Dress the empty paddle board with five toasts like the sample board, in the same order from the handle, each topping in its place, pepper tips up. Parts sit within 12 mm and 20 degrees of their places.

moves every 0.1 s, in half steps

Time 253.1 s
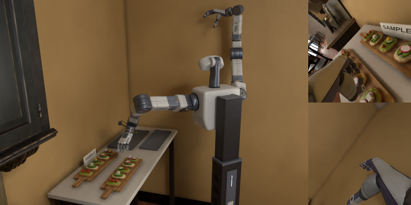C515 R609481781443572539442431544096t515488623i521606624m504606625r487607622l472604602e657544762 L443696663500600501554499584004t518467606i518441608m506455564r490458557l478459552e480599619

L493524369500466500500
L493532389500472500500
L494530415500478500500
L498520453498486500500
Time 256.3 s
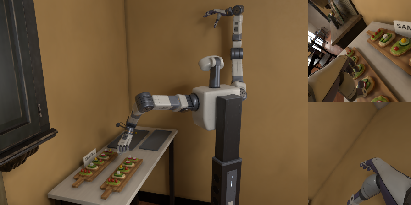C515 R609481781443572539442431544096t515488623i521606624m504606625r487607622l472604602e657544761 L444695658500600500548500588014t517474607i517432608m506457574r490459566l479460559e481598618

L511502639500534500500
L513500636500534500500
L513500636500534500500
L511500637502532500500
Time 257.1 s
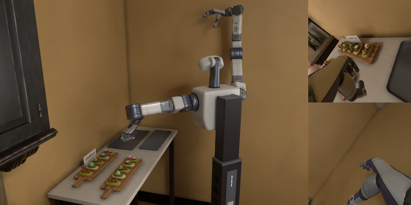C515 R609481781443573539442431544096t515488623i521606624m504606625r487607622l472604602e657544762 L448695713501600500583499556014t517474607i517432608m506457574r490459566l478461560e464621649

L513500636500532502500e484544599
L511500637502534502500e491534602
L511498637502534502500
L513500636502534500500
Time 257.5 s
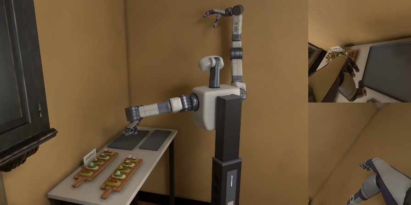C515 R609481781443572539442431544096t515488623i521606624m504606625r487607622l472604602e657544761 L450695737501600500592500538014t517474607i517432608m506457574r490459566l478461560e462629669

L513500636500532500500
L510502635500532500500
L512506634502534500500e521514600
L511512637502534502500e527512599
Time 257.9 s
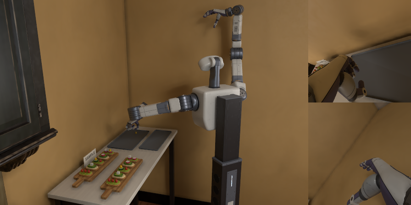C515 R609481781443573539442431544096t515488623i521606624m504606625r487607622l472604602e657544762 L453695768501600499599499513014t517474607i517432608m506457574r490459566l478461560e465634690

L512524634502534502500e535516599
L511536630502532502500e543520595
L510548623502532500500e548520592
L508556617502532500500
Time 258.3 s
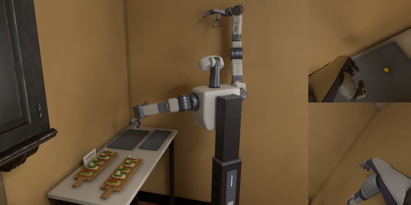C515 R609481781443573539442431544096t515488623i521606624m504606625r487607622l472604602e657544762 L455702794501600500600499491014t517474607i517432608m506457574r490459566l478461560e473637710

L507550599502528502500
L506542576502522502500
L503524542502512502500
hold
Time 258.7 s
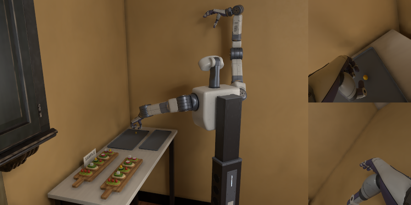C515 R609481781443573539442431544096t515488623i521606624m504606625r487607622l472604602e657544761 L457709811501600500597499475014t517474607i517432608m506457574r490459566l478461560e483641723

L498502500
hold
hold
L495518497
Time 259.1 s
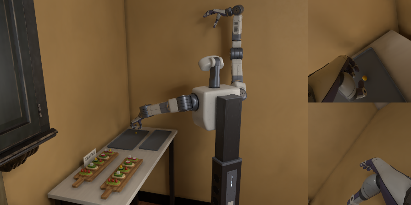C515 R609481781443572539442431544096t515488623i521606624m504606625r487607622l472604602e657544761 L457710811500600500597500475014t517474607i517432608m506457574r490459566l478461560e483641723

L493534495
L493544495498498500500
L496540499
L498532498
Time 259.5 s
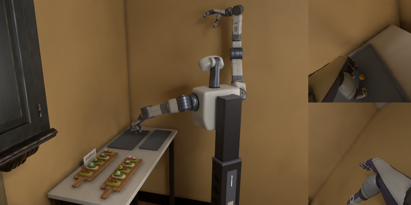C515 R609481781443572539442431544096t515488623i521606624m504606625r487607622l472604602e657544761 L456716810500600500597500476014t517474607i517432608m506457574r490459566l478461560e486645724

L500524498t501495500i501505500
hold
L500504500i500505500
Li500505500
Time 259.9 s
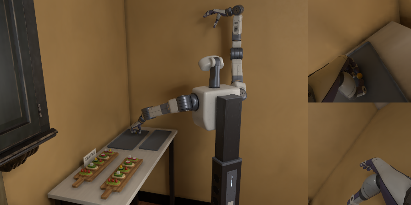C515 R609481781443572539442431544096t515488623i521606624m504606625r487607622l472604602e657544761 L455720810500600500597500476008t518470607i518437608m506457574r490459566l478461560e487646724

Lt500499500i500505500
Lt500498499i501505500
Lt500501499i500501500
Lt500498499i500502499m500500499r500500499l500500499
